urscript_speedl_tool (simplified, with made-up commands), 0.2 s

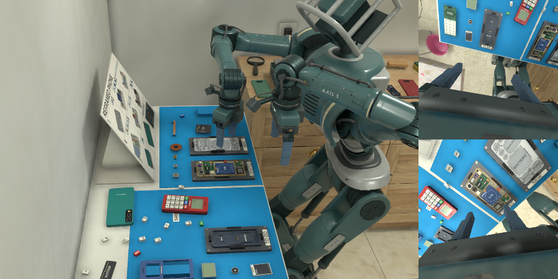R 79 882 1280, -3 100 2, 54 0 84, 65. L 197 712 1001, 0 100 0, -8 0 100, 110. Base. Camera 1032, 2 57 82, 100 -3 0

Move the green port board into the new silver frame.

right: speedl(in_tool([-0.050, 0.107, 0.192, -0.05, 0.09, 1.56]), a=5)
right: rq_move(186)
left: speedl(in_tool([0.000, 0.000, 0.000, 0.00, 0.00, 0.00]), a=5)
left: rq_move(0)
set_base([0.000, 0.000, 0.00])
